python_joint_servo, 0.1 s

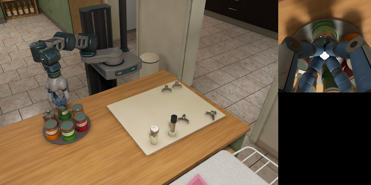R joints 107 -58 59 31 -70 90 -5, 377 -478 110, 0 0 -100, 90 43 0, 11, tips 0 -15 155, 15 0 156, 0 15 156, -15 0 156. Torso joints 579. Base. Camera 1382 -676 847, -67 46 -58, 56 83 0
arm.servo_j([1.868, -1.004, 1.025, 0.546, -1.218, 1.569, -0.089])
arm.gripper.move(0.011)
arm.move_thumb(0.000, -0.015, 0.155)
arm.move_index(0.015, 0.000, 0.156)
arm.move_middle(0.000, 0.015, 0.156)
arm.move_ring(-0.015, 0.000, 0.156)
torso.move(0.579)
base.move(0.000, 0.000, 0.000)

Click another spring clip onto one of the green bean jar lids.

arm.servo_j([1.883, -1.022, 1.047, 0.524, -1.225, 1.570, -0.079])
arm.gripper.move(0.000)
arm.move_thumb(0.000, -0.010, 0.153)
arm.move_index(0.007, 0.000, 0.152)
arm.move_middle(0.000, 0.007, 0.152)
arm.move_ring(-0.007, 0.000, 0.152)
